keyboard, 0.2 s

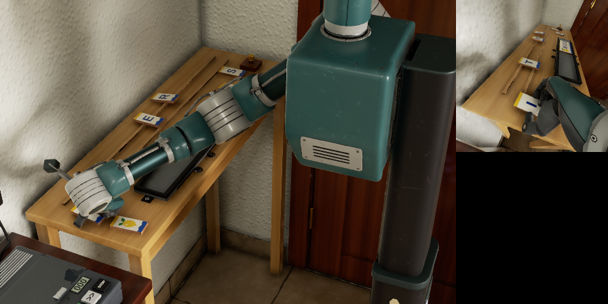R -325 1081 1299, -39 90 19, 46 1 89, 20, tips 16 21 106, 17 69 108, 6 43 73, -10 40 65, -22 39 59. Base. Camera 1082, -1 58 82, 100 2 0

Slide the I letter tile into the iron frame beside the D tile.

> d2 r7 w1 x16 thumb 0 3 0 index 0 -3 -1 middle 0 0 -2 ring 0 0 -2 little 1 0 -1
